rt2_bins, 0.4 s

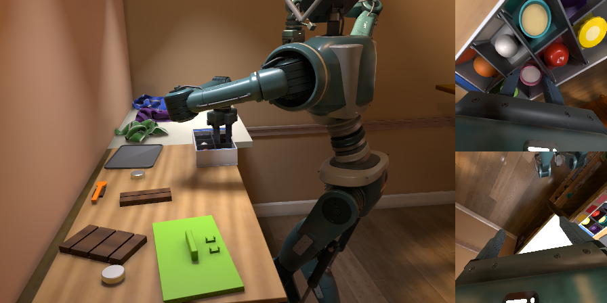R 296 -293 1160, 0 0 -100, 0 100 0, 110. L 389 75 901, 0 0 -100, -16 -99 0, 46. Base. Camera -413 1197 1332, 54 -78 -32, -82 -57 -2

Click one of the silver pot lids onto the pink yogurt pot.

0 128 128 128 128 128 128 0 124 139 168 128 128 128 148 128 128 128
